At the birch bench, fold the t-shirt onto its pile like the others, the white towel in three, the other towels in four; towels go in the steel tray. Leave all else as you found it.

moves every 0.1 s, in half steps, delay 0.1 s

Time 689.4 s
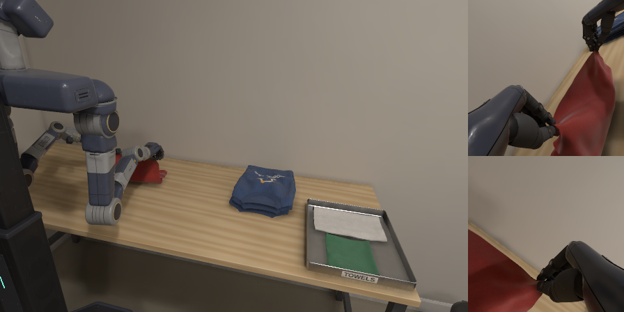C523 R404646565512582556516443581000t515540625i521551626m504548626r487547622l472549609e395636439 L337646581537590524424544452000t515461625i521449626m505456624r488453622l473451610e291637486

R488546443502500500500 L488546441
R490548443502500498500 L486546441
R490548441502500498500 L488546441500500500500
R488546443502500500500 L488544443
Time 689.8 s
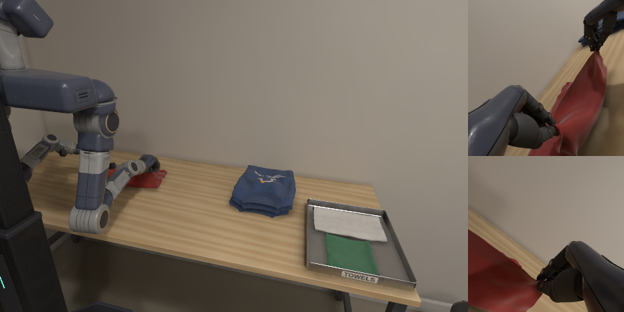C523 R402657552512581557515441580000t515540625i521551626m504548626r487547622l472549609e390631424 L335657568537590524425544451000t515461625i521449626m505456624r488453622l473451610e297637470

R488542445 L487542447
R489540449 L489540449
R488536451 L490536452
R490534454 L490534454
